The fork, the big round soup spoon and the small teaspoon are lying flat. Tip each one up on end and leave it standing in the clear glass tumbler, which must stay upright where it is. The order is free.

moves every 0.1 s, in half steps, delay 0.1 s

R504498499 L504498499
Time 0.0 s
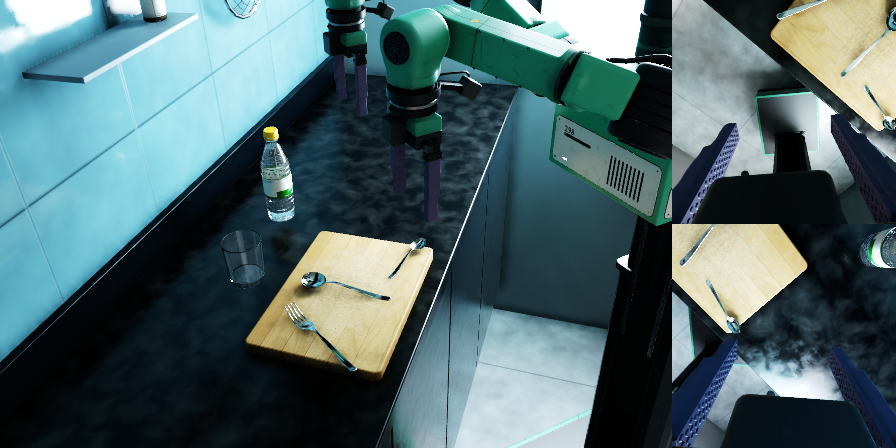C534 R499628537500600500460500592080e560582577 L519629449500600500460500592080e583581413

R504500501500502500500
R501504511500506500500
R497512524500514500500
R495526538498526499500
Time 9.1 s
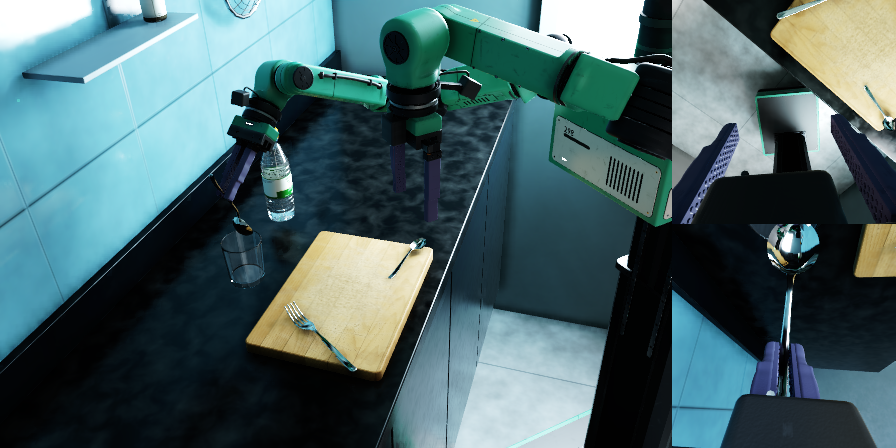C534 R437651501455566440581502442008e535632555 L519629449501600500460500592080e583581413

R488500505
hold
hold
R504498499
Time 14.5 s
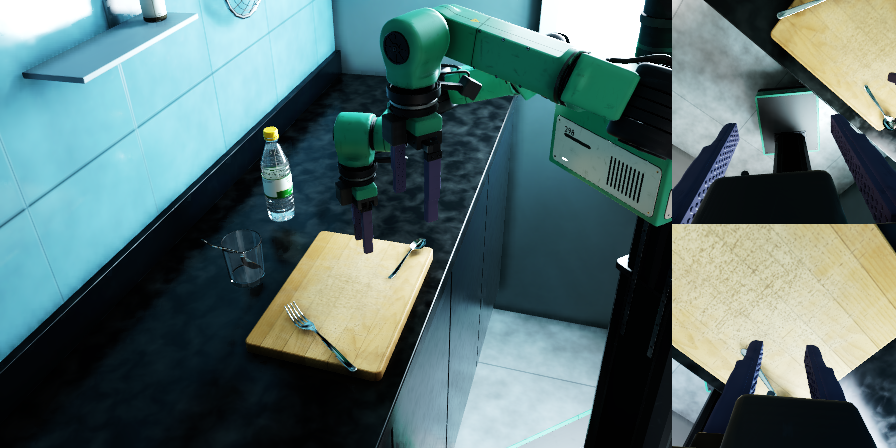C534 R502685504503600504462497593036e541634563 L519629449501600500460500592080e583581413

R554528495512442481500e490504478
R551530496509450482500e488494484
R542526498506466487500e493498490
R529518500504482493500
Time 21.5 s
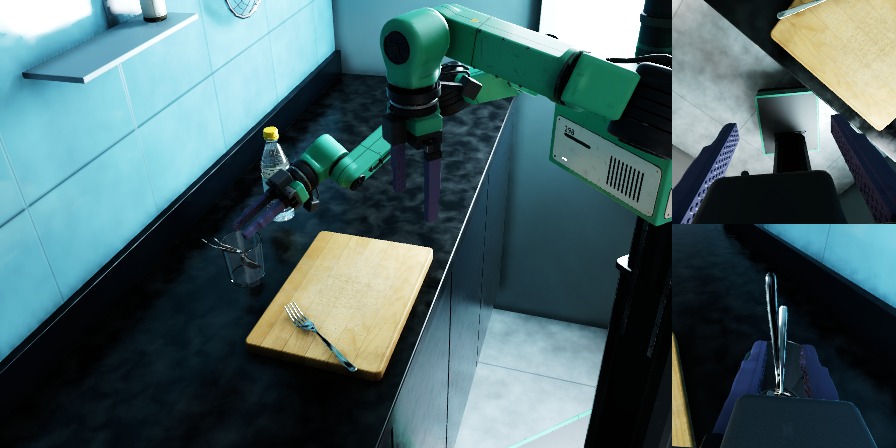C534 R440677511426534441438500578029e551637574 L519629449501600500460500592080e583581413

R504496499
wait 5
R504496499
hold
hold
hold
R513490504500502500503 L510498486
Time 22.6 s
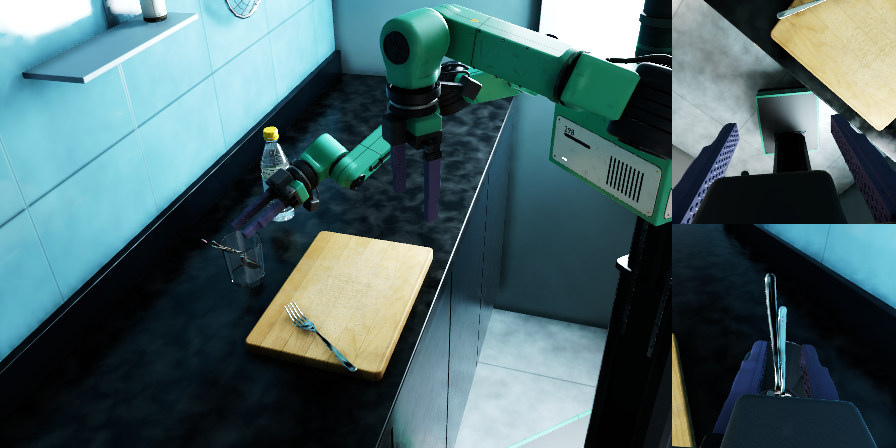C534 R440677511426534441438500578029e551636574 L519629449501600500460500592080e583581413

R524486509502502499507 L517498470
R538484511513498499500 L526498445
R548482506525492499500 L536498427
R551490488538486498500 L541498416
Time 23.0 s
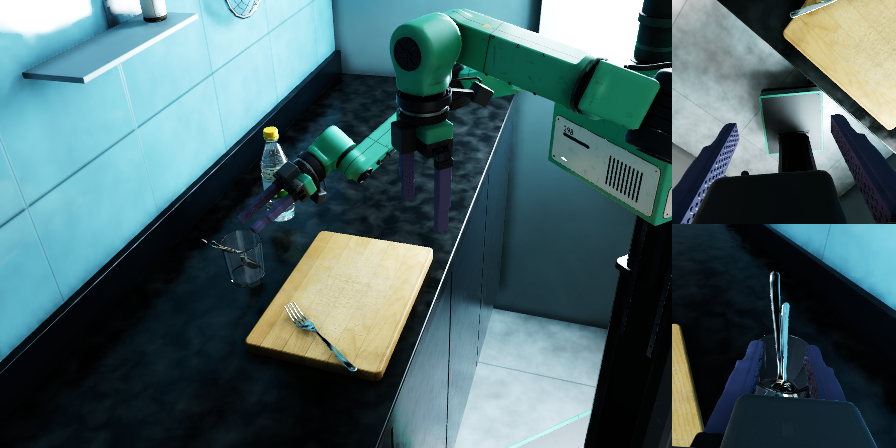C534 R445674513427538443437495578036e555636577 L522629441500600500460500592080e587581407

R552500471549482497500 L540498412e547506451
R550506456556478495500 L538500411e548506456
R549510445556474493500 L538500411
R546512434555470491500 L540500412
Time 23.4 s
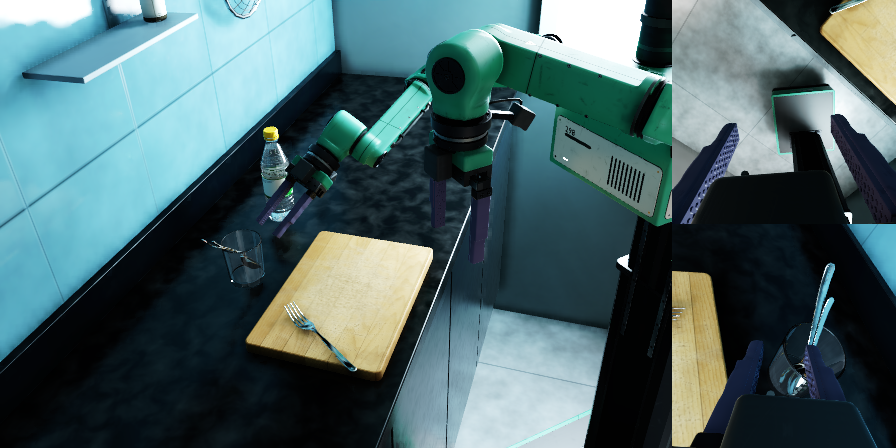C534 R456674506436559452427470561036e554627580 L531629422500600500460500592080e597583395

R546514428553468490500 L541500414
R543514423551466490500 L540498414
R542516419549464487500 L540498412
R541520416546462484500 L539498416e541512481
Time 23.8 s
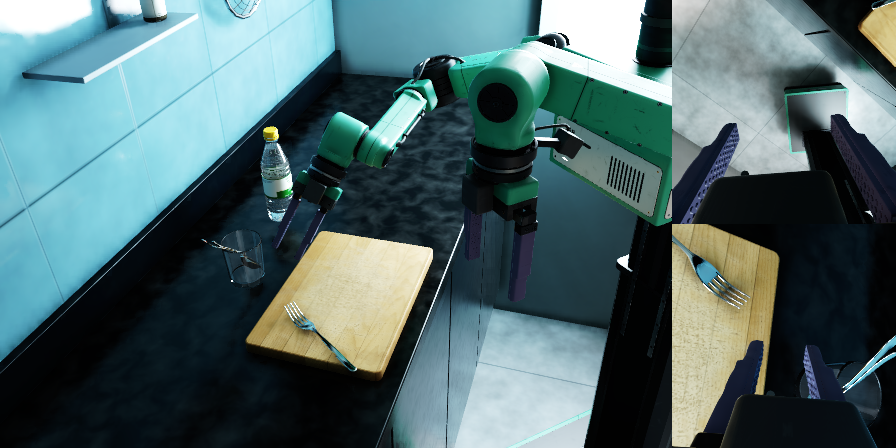C534 R466679488454582467411459521036e541632565 L540629401500600500460500592080e611589385

R540522418544460484500 L536500425e535508485
R538522419542458483500 L527498443
R537524421539458480500 L519498464
R534528425536456477500 L511498484
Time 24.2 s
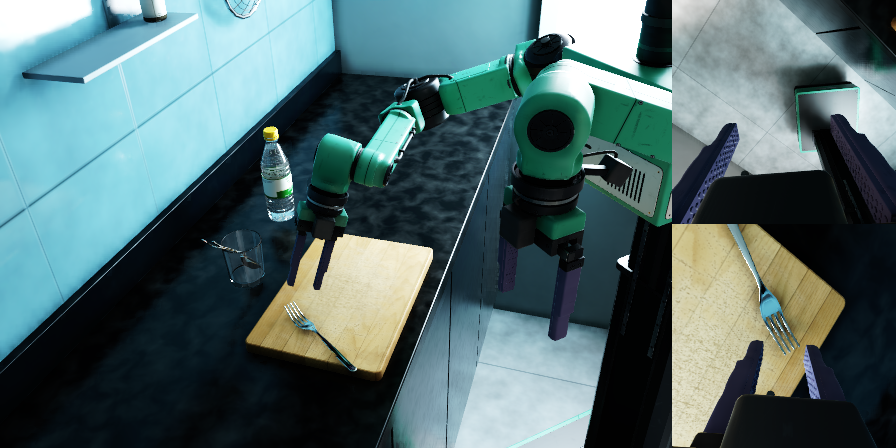C534 R473683471471594482406468485036e533633547 L546629388500600500460500592080e617590383

R533530430534456476500
R530532438527460479500
R528534446522466481500
R522528461515476485500
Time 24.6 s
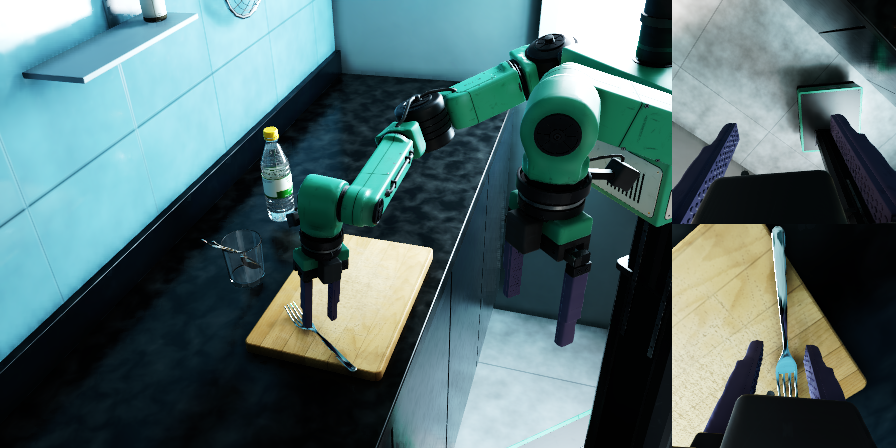C534 R480692455493600501415495448036e533628511 L546629387501600500460500592080e618591383

R516520473507486492500
R510512488502494499500
hold
R502500507
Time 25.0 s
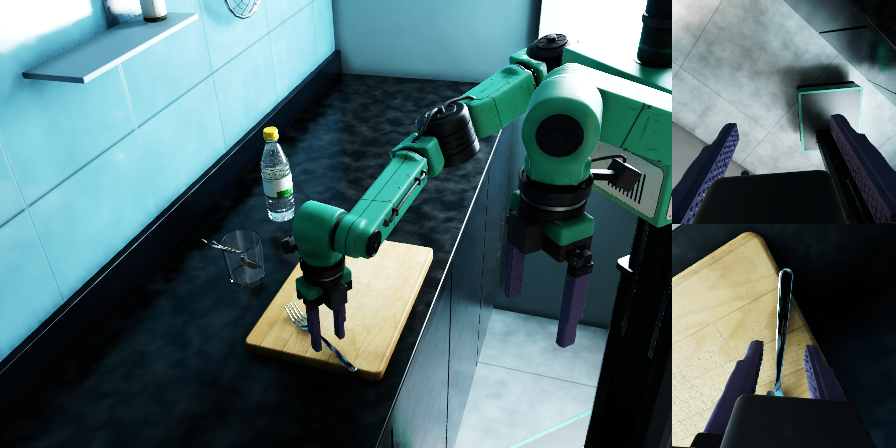C534 R482695450497600505418500442036e539626499 L546629386500600500460500592080e618591383

hold
R505500506500500500500
R505498504
hold
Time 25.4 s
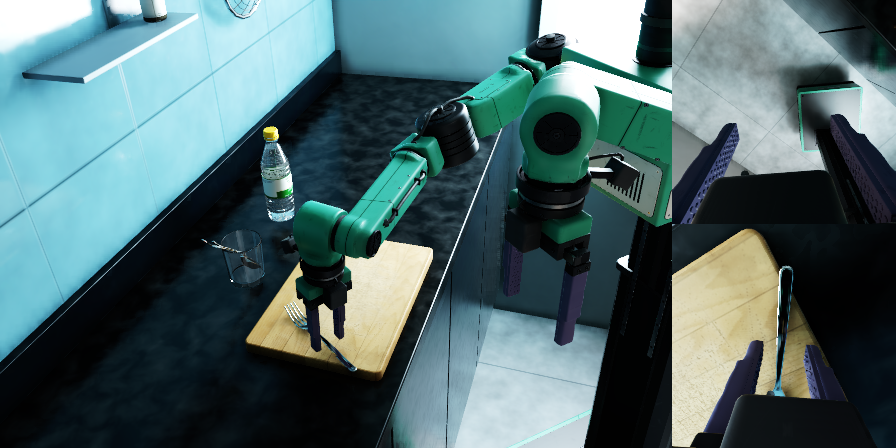C534 R482695451497600505418500442036e539626499 L546629387501600500460500592080e618591383

L503498503
hold
L503496505
hold
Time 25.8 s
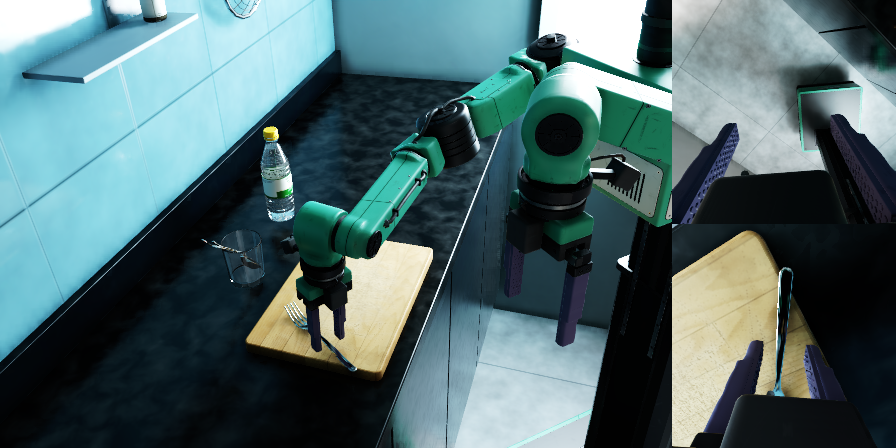C534 R482695450497600505418500443036e539626499 L546629387501600500460500592080e618591383

hold
R504506507
R504516509
R503518511
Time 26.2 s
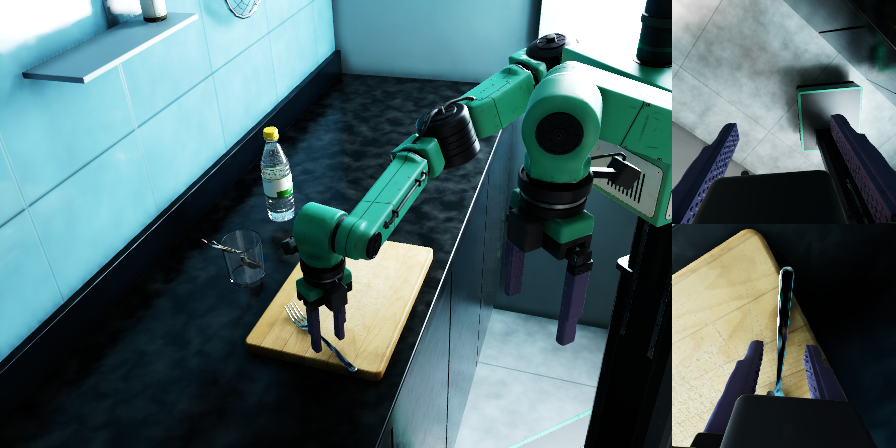C534 R482696451497600505418500443036e539627499 L547629387501600500460500592080e618591383

R504516509498500499500
R504510509
hold
hold
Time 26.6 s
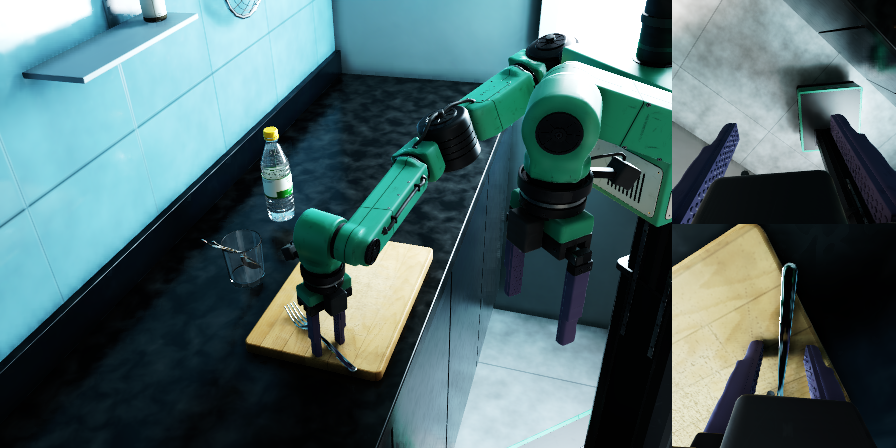C534 R482699452497600504418500443036e539628499 L547629387500600500460500592080e618591383

R505498506500500500465
hold
hold
hold
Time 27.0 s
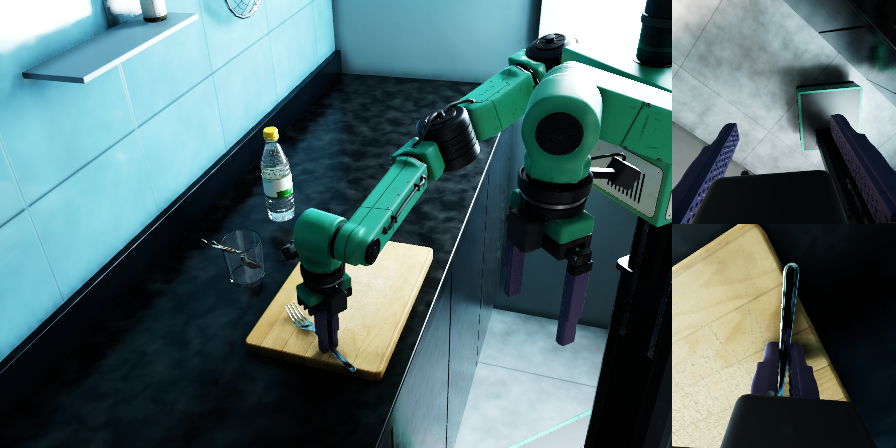C534 R482699452497600504418500443008e539628500 L546629387501600500460500592080e618591383

hold
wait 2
R503488505499502502500
R502474507498506506500
R497458510496516513500
